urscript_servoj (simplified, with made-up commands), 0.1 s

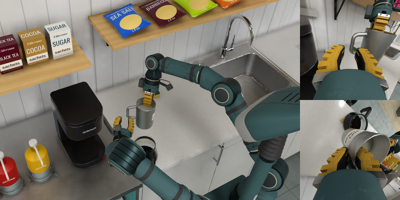R joints -23 53 -2 55 3 86 -20, 609 62 283, -25 27 -93, -64 68 36, 3. L joints 31 27 12 127 118 62 4, 577 200 261, 82 -57 5, -57 -82 -1, 29. Torso joints 185. Camera -364 701 1462, 59 -39 -71, -51 -86 5
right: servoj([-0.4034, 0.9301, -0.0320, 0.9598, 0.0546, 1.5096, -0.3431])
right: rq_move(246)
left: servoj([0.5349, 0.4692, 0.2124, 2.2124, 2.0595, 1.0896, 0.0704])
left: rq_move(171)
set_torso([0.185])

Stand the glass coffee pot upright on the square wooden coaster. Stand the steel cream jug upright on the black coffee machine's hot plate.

right: servoj([-0.4021, 0.9312, -0.0308, 0.9542, 0.0579, 1.5176, -0.3425])
right: rq_move(255)
left: servoj([0.5353, 0.4690, 0.2121, 2.2148, 2.0595, 1.0913, 0.0683])
left: rq_move(176)
